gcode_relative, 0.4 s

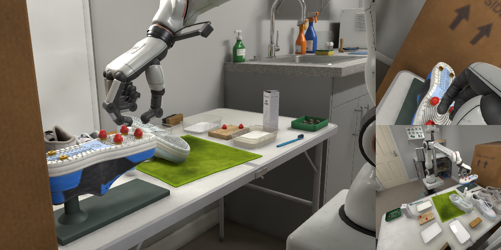R 501 273 878, 2 3 -100, 16 99 3, 9, tips 24 45 154, 25 89 156, 9 62 105, -14 57 93, -30 55 84. Base. Camera -112 767 1072, 66 -71 -24, -74 -67 -3

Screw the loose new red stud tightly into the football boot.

G91 G1 X1.1 Y0.3 Z-18.9 A-0.2 B-0.2 C5.7 S8.8
